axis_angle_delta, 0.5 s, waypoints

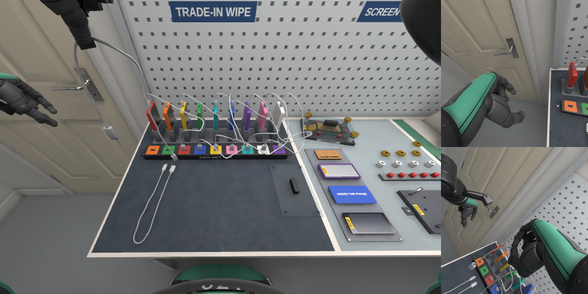R 375 186 422, 28 19 -94, 79 52 34, 0, tips 18 38 107, 20 52 108, 7 44 65, -10 42 57, -22 41 52. L 433 408 254, 16 -23 -96, -82 -57 0, 26, tips 15 -18 124, 15 -75 126, 6 -43 74, -10 -40 66, -21 -39 60. Base. Head 0 43. Camera 118 0 489, 67 0 -74, 0 -100 0

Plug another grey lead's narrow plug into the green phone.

right position: 0.0 0.0 0.0; thumb: 0.0 0.5 -0.3; index: 0.0 -0.3 -0.2; middle: 0.0 0.0 0.0; ring: 0.0 0.0 0.0; little: 0.0 0.0 0.0
left position: 0.0 0.0 0.0; gripper: 2.6; thumb: 0.0 0.0 0.0; index: -0.1 -0.1 0.0; middle: 0.0 0.0 0.0; little: 0.0 0.0 0.0
base: 0.0 0.0 0.0
